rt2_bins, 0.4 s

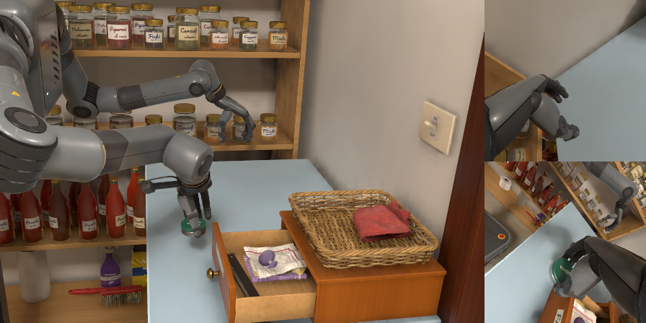R 424 -153 99, 19 0 -98, -2 100 0, 48, tips 16 16 123, 27 81 124, 6 79 124, -15 74 121. L 587 343 126, 0 -1 -100, -99 -12 1, 62, tips 17 -7 123, 27 -86 124, 6 -86 125, -16 -86 121. Base. Camera 342 -1144 630, 17 92 -36, 99 -16 4

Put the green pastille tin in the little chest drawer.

0 135 113 151 128 128 128 167 128 128 128 128 128 128 128 128 128 128 128 128 128 128 128 128 128 128 90 128 128 128 128 128 128 128 128 128 128 128 128 128 128 128
